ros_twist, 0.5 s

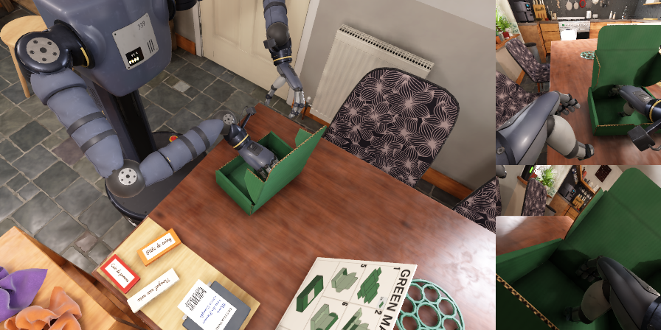R 583 32 785, 37 0 -93, 93 0 37, 66, tips 14 7 124, 21 87 125, 4 87 125, -12 88 122, -28 90 109. L 494 204 888, 2 -57 -82, -100 -7 2, 75, tips 15 -2 124, 21 -92 126, 4 -92 125, -13 -92 122, -27 -93 108. Base. Camera 781 -443 1612, -28 47 -84, 81 59 6

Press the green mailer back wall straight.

right_twist: {linear: {x: 0.000, y: 0.000, z: 0.000}, angular: {x: 0.00, y: 0.00, z: 0.00}}
right_gripper: {position: 0.066}
right_thumb: {thumb_x: 0.000, thumb_y: 0.000, thumb_z: 0.000}
right_index: {index_x: 0.000, index_y: 0.000, index_z: 0.000}
right_middle: {middle_x: 0.000, middle_y: 0.000, middle_z: 0.000}
right_ring: {ring_x: 0.000, ring_y: 0.000, ring_z: 0.000}
right_little: {little_x: 0.000, little_y: 0.000, little_z: 0.000}
left_twist: {linear: {x: 0.000, y: 0.000, z: 0.000}, angular: {x: 0.00, y: 0.00, z: 0.00}}
left_gripper: {position: 0.075}
left_thumb: {thumb_x: 0.000, thumb_y: 0.000, thumb_z: 0.000}
left_index: {index_x: 0.000, index_y: 0.000, index_z: 0.000}
left_middle: {middle_x: 0.000, middle_y: 0.000, middle_z: 0.000}
left_ring: {ring_x: 0.000, ring_y: 0.000, ring_z: 0.000}
left_little: {little_x: 0.000, little_y: 0.000, little_z: 0.000}
cmd_vel: {linear: {x: 0.011, y: 0.000}, angular: {z: 0.000}}
